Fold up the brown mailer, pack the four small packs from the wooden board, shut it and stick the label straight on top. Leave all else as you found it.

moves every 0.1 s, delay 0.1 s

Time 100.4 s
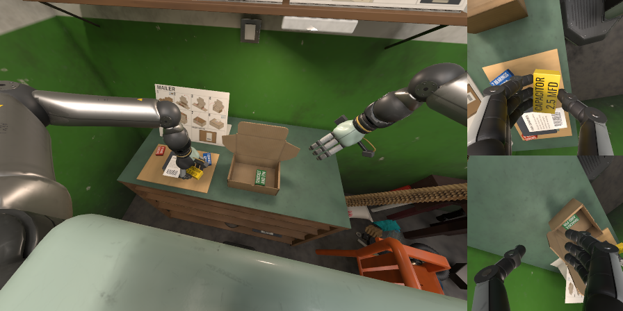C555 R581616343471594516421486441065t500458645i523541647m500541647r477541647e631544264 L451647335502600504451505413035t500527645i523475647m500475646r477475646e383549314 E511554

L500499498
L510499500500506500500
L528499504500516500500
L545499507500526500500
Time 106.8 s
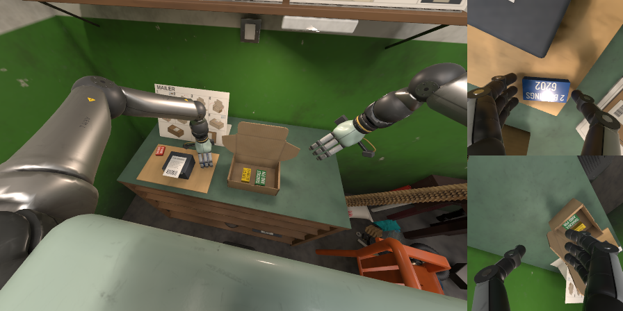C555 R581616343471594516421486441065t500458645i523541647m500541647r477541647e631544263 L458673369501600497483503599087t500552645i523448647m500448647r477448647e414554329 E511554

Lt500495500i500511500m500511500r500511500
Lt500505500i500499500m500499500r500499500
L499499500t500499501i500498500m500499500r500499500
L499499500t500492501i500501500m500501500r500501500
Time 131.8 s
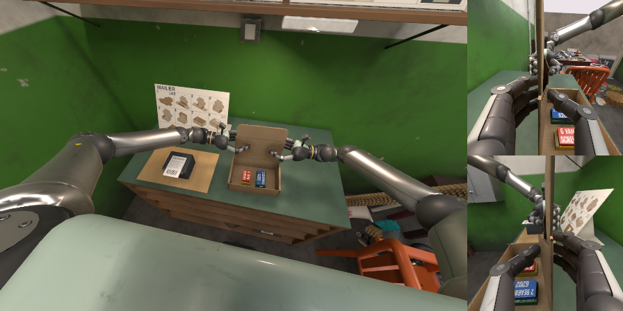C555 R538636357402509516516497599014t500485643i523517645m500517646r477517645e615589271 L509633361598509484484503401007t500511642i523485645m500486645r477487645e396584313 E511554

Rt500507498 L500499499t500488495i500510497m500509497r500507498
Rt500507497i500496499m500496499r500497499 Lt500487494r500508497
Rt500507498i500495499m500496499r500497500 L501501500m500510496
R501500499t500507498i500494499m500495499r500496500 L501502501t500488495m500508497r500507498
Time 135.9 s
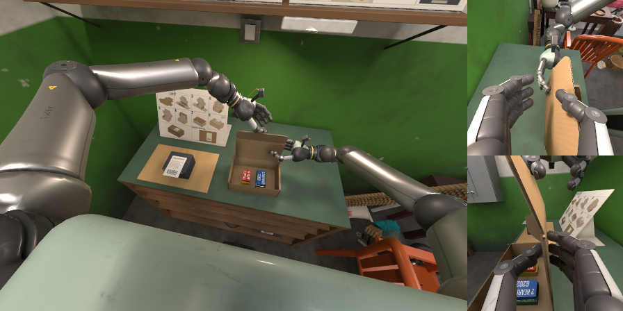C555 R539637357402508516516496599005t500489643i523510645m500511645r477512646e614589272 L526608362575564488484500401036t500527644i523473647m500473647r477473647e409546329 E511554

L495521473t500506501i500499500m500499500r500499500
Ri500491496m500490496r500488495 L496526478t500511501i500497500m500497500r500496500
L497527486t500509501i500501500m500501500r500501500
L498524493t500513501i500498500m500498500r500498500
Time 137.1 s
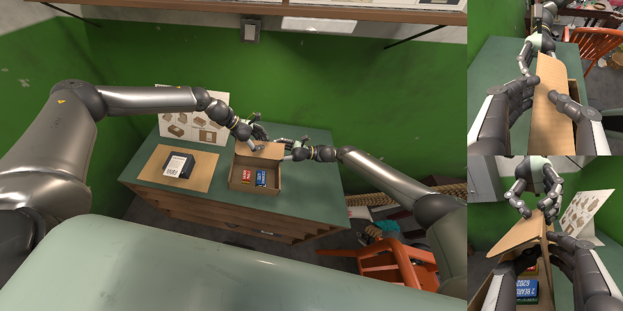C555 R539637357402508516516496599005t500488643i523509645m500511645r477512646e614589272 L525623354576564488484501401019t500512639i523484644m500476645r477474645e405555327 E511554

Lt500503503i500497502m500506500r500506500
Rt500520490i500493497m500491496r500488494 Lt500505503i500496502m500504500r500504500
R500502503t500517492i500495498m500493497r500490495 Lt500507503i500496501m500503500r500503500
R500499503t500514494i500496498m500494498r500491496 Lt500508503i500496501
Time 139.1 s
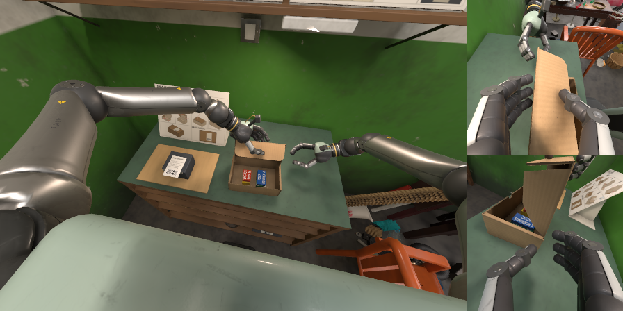C555 R568650356413548508483455588026t500477645i523520646m500520647r477521646e617570279 L525625352576564487483500401042t500532645i523472646m500472647r477472647e405555326 E511554

R483523514525486491500t500495500i500505500m500505500r500504500
R475523516527484495500t500499500i500502500m500501500r500501500
R472522516526484497500t500498500i500503500m500503500r500503500 Lt500497500
R471521516525484498500t500501500i500500501m500499500r500499500
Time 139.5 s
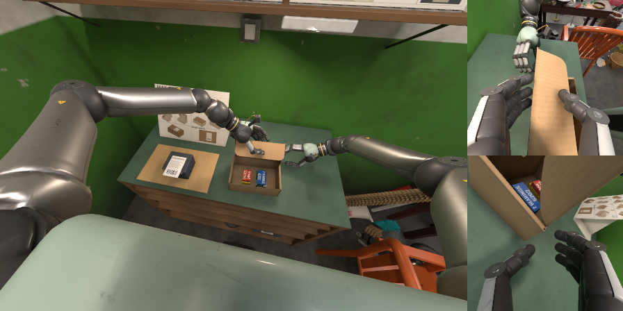C555 R560661362416554508459429558032t500474645i523524646m500524647r477524646e609573286 L525625352576564487483500401041t500531645i523472646m500472647r477471647e405555326 E511554

R470517514519488498500t500502500i500499500r500499500 Lt500497500
R468512509512493499500t500500501i500499500m500499500r500500501 Lt500497500
R470507506506497499500t500503500i500497500m500498500r500498500
R473505503t500506498i500496499m500496499r500497499 Lt500497500
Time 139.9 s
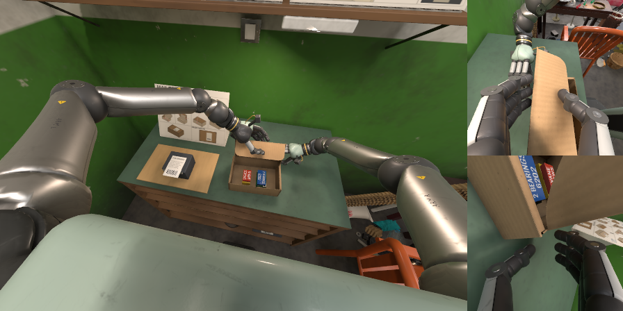C555 R547668368416554507450419531031t500475645i523524647m500523647r477524647e597580292 L525625352576564487483500401041t500530645i523472646m500472647r477471647e405555326 E511554

R483501501t500501500i500499500m500499500r500499500
Rt500502500i500499500m500499500r500499500
R499498499t500499500 Lr500502499
hold
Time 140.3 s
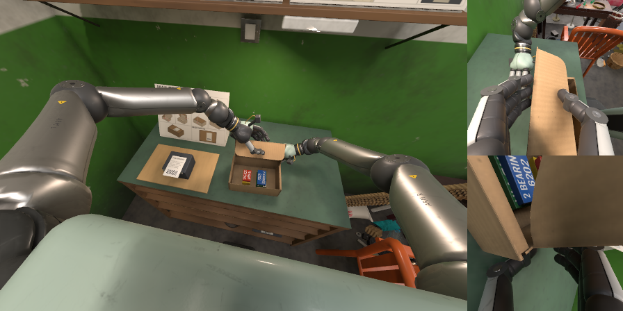C555 R541669369417555507450419531026t500478645i523521646m500521646r477522647e593581294 L525625352576564487483500401041t500530645i523472646m500471647r477471647e405555326 E511554

Rt500499500 Lt500497499
R499499496 L499503494505499499500t500496499i500501500m500501500e497499499
R499499492500499500500 L498506486512499498500t500492498i500504499m500504499r500504499
R499499490500498500500 L496510478519498497500t500485495i500508498m500508498r500508498
R499499490 L496514472523498497500t500476491i500512497m500513497r500513497
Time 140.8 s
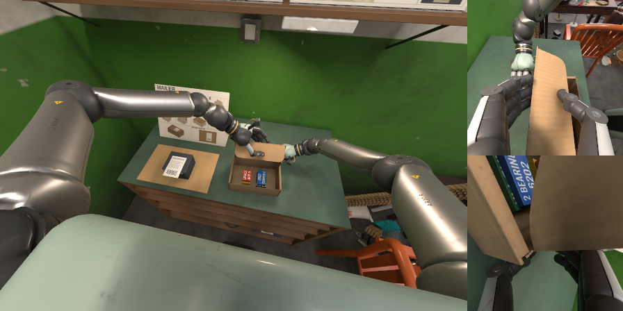C555 R541669368417555507450419530026t500477644i523521646m500521646r477522646e594581293 L524626349577564493484508402039t500528645i523473646m500471647r477471646e402555325 E511554

R499498492500499500500 L495520469527499496500t500476491i500511497m500513497r500513497
L495526468531499495500i500509498m500512497r500513497e484533485
R499500498 L495532472531499495500t500484495m500510498r500511498e489541484
L495533477530499496500t500490497i500502500m500507499r500508499e495548482
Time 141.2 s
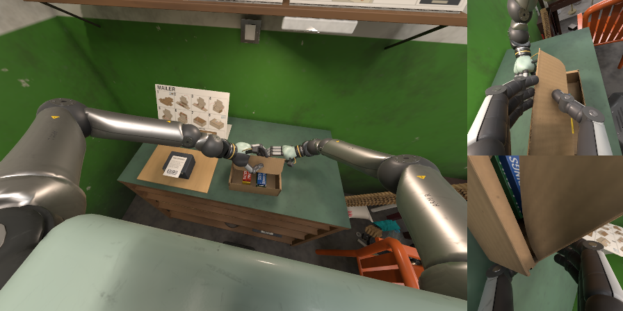C555 R541669366417555506449419530026t500477644i523521647m500521646r477522646e597580293 L523633337580556518487547412026t500520642i523481644m500476646r477475645e394564320 E511554

L495533483527499497500t500493498i500500501m500505499r500506499e501549482
L496532486525499497500t500495499i500498501m500503499r500505499e506547483
L497526487521499497500
L498521486517499497500t500494498i500500501m500504499r500506499
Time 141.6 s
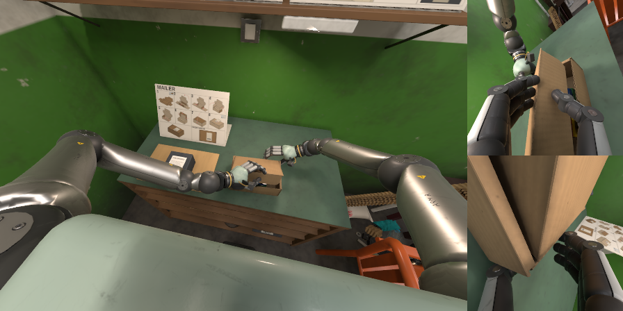C555 R541669366417555506449419530026t500477644i523521647m500521646r477522646e597580293 L522645328583541538491577437024t500519643i523482645m500478646r477475646e393583312 E511554

L502516484510500498500t500498500i500501500m500502500r500503500
L506513483502500500500t500501500m500501500r500501500
L506513487497499501500i500500499m500499500r500499500
L504515490495500501500t500501500i500501500m500499500r500501500
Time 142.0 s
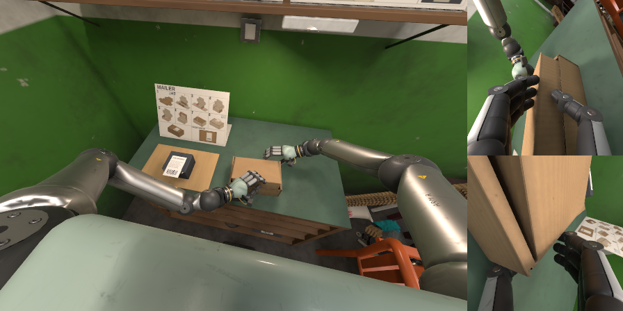C555 R541669365416555505449419530026t500477644i523521647m500521646r477522646e597579293 L523652322584533544493586449021t500518642i523482645m500479646r477475646e397595307 E511554

L501518492495500500500t500501500r500501500
L499521493495500500500i500499500m500499500e506505500
R501498500 L499515494496500501500t500505500i500496500m500496500r500498499
R503497502 L500506495497500501500t500510501i500490500m500492500r500495499
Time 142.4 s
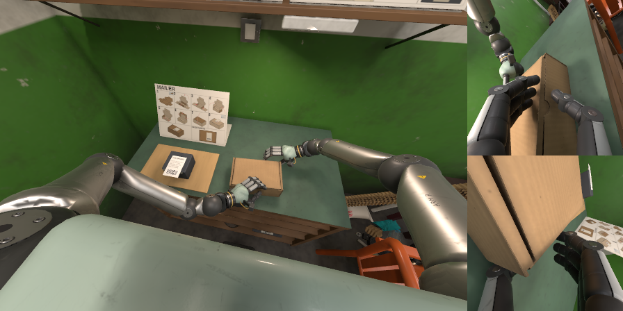C555 R541669365416555505449419530026t500477644i523521647m500521646r477522646e597580293 L524660318583537542493582443023t500519642i523483645m500478646r477472647e399598306 E511554

R509493506498501500500 L498492495t500514502i500486501m500489501r500490499
R516486508495503500500 L495478495t500512502i500488501r500491500
R521476504487508501500 L490469497t500509501i500492501r500495500
R524467496479514501500 L483469499t500505501r500501501e479478501
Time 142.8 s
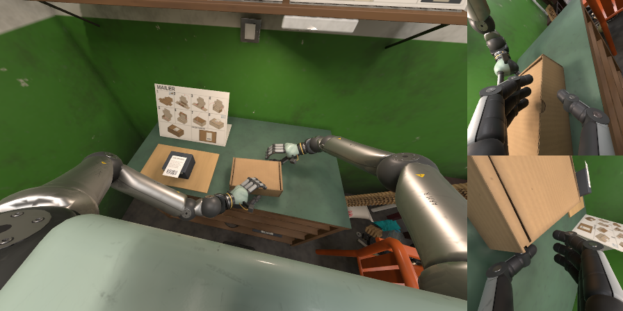C555 R545666368416555505450420534026t500477644i523521647m500521646r477522646e596578293 L523658316583539541492580440045t500531644i523470646m500468647r477463646e397596306 E511554

R523464490477515501500e529472490 L476472500501501499500e474474498
R520465488478514500500 L470476502502503499500t500501500m500501500r500501500
R511474488485510498500 L460484505504506499500r500503500
R501484491494504495500 L449491510506509498500t500499500r500501500
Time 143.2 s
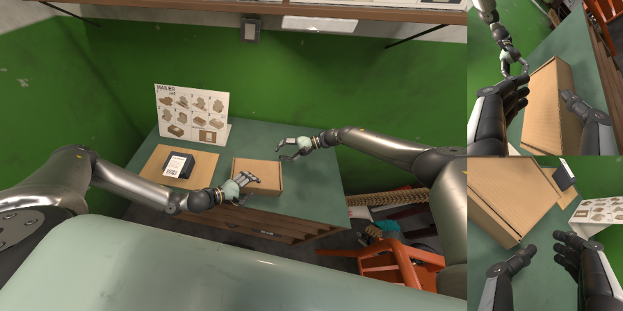C555 R555652365417556506462436567026t500477644i523521647m500521646r477522646e608567289 L512646317584538540491581442051t500535645i523467646m500466647r477464647e385585304 E511554

R495491492499500493500 L440496513508512497500i500501500m500501500r500504500e454464464
R493493492501499492500 L437498514509513497500t500496500i500502500m500502500r500501500e461467463
R493493491502499492500 L436499513509513497500t500500501i500500501m500501500e471470468
R494493491502498492500 L438498513508513497500t500498500i500502500m500502500r500503500
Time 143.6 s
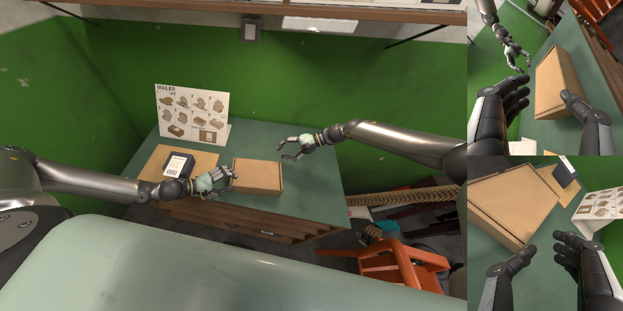C555 R554647362423563506459443571026t500477644i523521647m500521646r477522646e613559286 L488643322590531530485587454049t500534645i523467646m500468647r477466647e366570290 E511554

R495494492502498492500 L438498514509513497500t500497500m500502500r500502500
R494495492502499492500 L439499515509513497500t500499500i500501500m500501500r500501500
R493493492502499492500 L438499515509514497500t500498500i500503500m500502500r500503500
R493493491502499492500 L438498514509514497500t500496499m500503499
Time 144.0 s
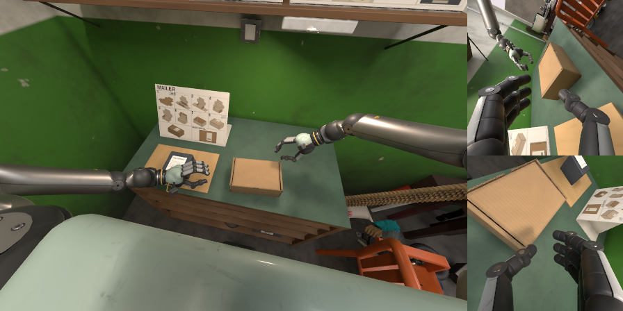C555 R552645359431572507451447569026t500477644i523521647m500521646r477522646e615553286 L461643327596524515481593469045t500532645i523469647m500469647r477468647e359561279 E511554

R493494491502499492500 L439498514509513497500t500499500i500501500m500501500r500501500
R494494491502499492500 L439498515509513498500t500498500i500502500m500502500r500503500
R494494492502498492500 L439498515509513498500t500497500r500502500
R494494492502498493500 L440498515509513497500t500500501i500501500m500501500r500501500
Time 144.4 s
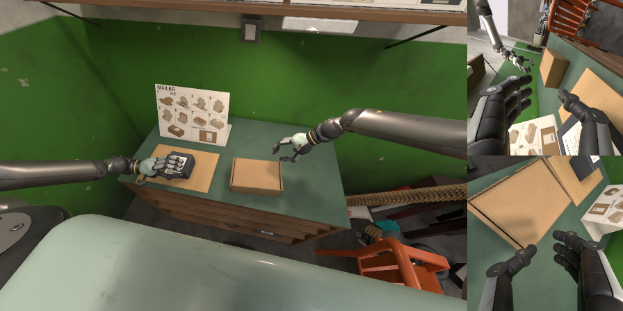C555 R549643355441580508443451566026t500477644i523521647m500521646r477522646e616547285 L433642333598520499480597485041t500530645i523471647m500471647r477470647e358560278 E511554

R495494492502499493500 L446498513509513497500t500499500
R496495493501500494500 L454498511508511498500t500494498i500503499m500503499r500504499
R498496495501499496500 L471498507505507499500t500499500i500502500m500502500r500502500e510520510
Lt500501500i500501500m500501500r500501500e506513505
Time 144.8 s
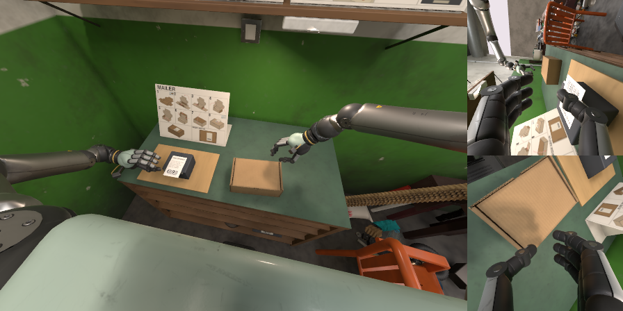C555 R547641353449586510437456564026t500477644i523521647m500521646r477522646e616543285 L408641338597517484483598501038t500528645i523472646m500473646r477472646e363567284 E511554

R501499498500500500500 L501500499t500502501
hold
L502500499
hold
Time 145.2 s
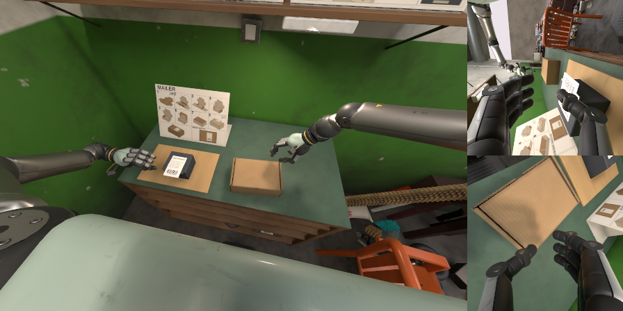C555 R547641352450586510436456564026t500477644i523521647m500521646r477522646e615542285 L406641339597517482483598503037t500528645i523473646m500474646r477473646e364570285 E511554

hold
L502499500
L503499500
L502499499
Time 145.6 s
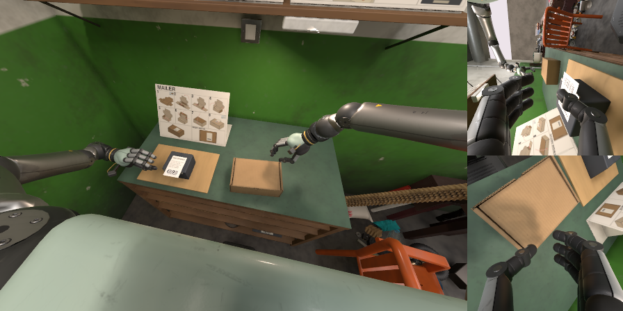C555 R547641352450586509436456564026t500477644i523521647m500521646r477522646e615542285 L406641339597517482483599503037t500528645i523473646m500474646r477473646e364570285 E511554

hold
hold
L501510498t500499500
L502522497t500496499i500501500m500501500r500502500
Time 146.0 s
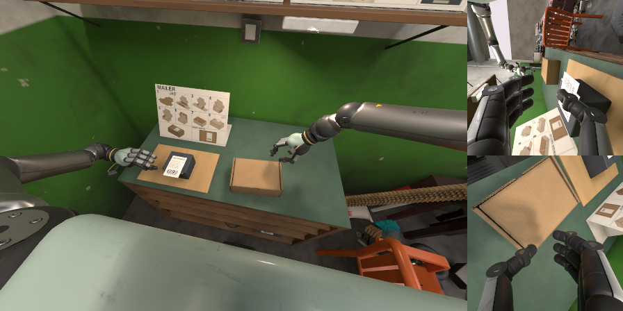C555 R547640352450586509437456564026t500477644i523521647m500521646r477522646e615542285 L406642339597517482483598503037t500528645i523473646m500474646r477473646e364570285 E511554

L503531496t500498500r500501500
L504532496
L508525497t500495499i500502500m500502500r500502500
L513516497t500497500i500502500r500503500
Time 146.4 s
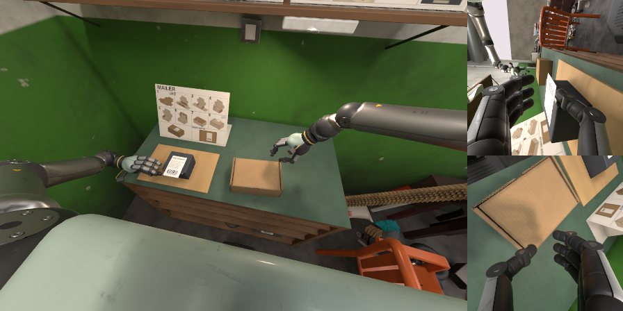C555 R547641352450586509436456564026t500477644i523521647m500521646r477522646e615542285 L407655338597517482483599503034t500526645i523474646m500474646r477474646e369580288 E511554

L518508496t500496500i500504500m500504500r500504500
L521502496t500496500i500504500m500504500r500504500
L519499498i500504500m500504500r500504500
L515500498t500496500i500504500m500504500r500504500
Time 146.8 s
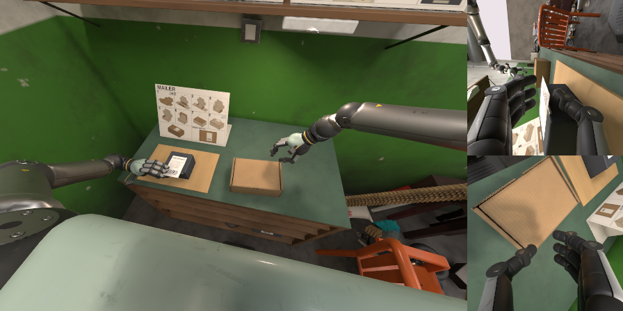C555 R546640352450586509437456564026t500477644i523521647m500521646r477522646e615542285 L415659337597517482483599503025t500521645i523478646m500478646r477479646e370582289 E511554

L509500498t500496500i500504500m500504500r500504500
Lt500496500i500504500m500504500r500504500
Lt500496500i500504500m500504500r500504500
Lt500496500i500504500m500504500r500504500
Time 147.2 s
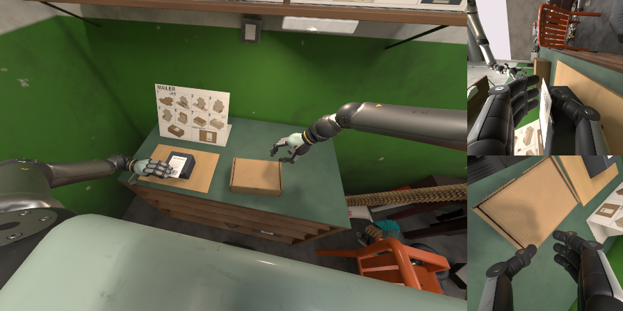C555 R546641352450586509437456564026t500477644i523521647m500521646r477522646e615542285 L418659337597517482483599503017t500517644i523483646m500483646r477483646e370581289 E511554

L501498499t500496500i500504500m500504500r500504500
Lt500496500i500504500m500504500r500504500
Lt500496500i500504500m500504500r500505500
Lt500496500i500504500m500504500r500505500
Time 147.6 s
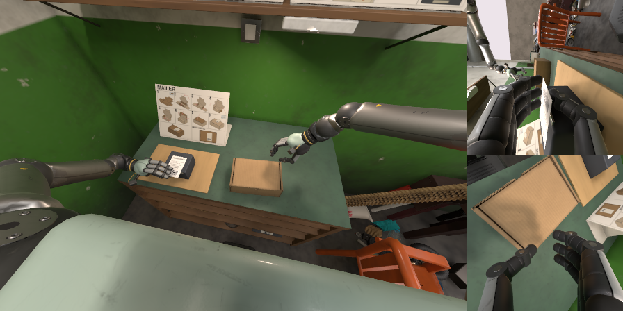C555 R546640352450586509436456564026t500477644i523521647m500521646r477522646e615542285 L418659337597517482483599503008t500513644i523487646m500488646r477488646e370581289 E511554

Lt500496500i500504500m500504500r500505500
Lt500496500i500505500m500504500r500505500
Lt500496500i500505500m500504500r500504500
L501498499499500500500i500505500m500505500r500503500
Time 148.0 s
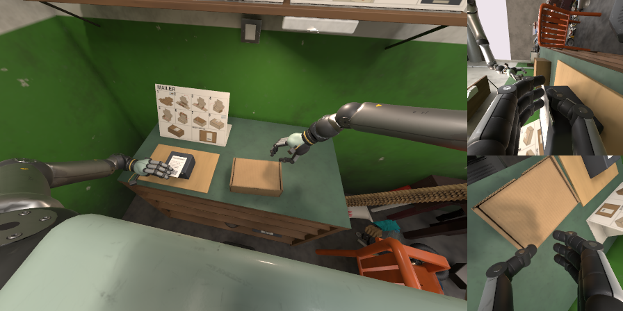C555 R546640352450586509436456564026t500477644i523521647m500521646r477522646e615542285 L418659337597517482483599503000t500509645i523492647m500491647r477494647e370581289 E511554

L501493500491500502500t500497498i500500499m500502499r500501499
L502486502482500504500t500494497i500501499m500503498r500503498
L502479504476500505500t500490495i500502498m500505497r500504498
L502475505473500505500t500491496
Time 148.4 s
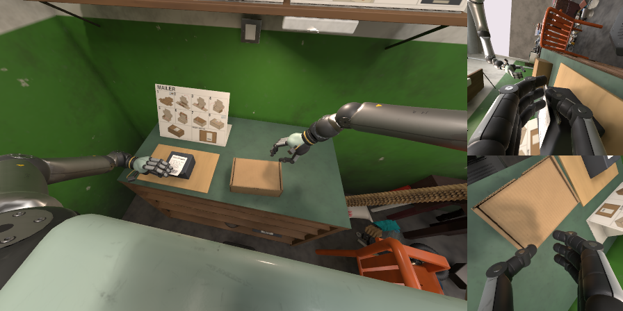C555 R546641352450586509436456564026t500477644i523521647m500521646r477522646e615542285 L418655338596517479480597485000t500507644i523495646m500492647r477496646e370578290 E511554

L502469507473500505500i500503499m500507498r500503499
L503466510476500505500m500508497
L506464511478500504500r500503499
L511467511480500503500
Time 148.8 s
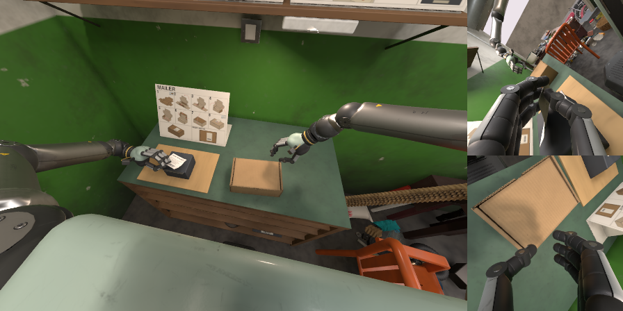C555 R546641352450586509436456564026t500477644i523521647m500521646r477522646e615542285 L419642342595514473473582449000t500506644i523498644m500492647r477497645e369570293 E511554

L526475507486499502500
L543484503493498501500t500493497
L554492500498496500500
L560496499501495499500m500508497
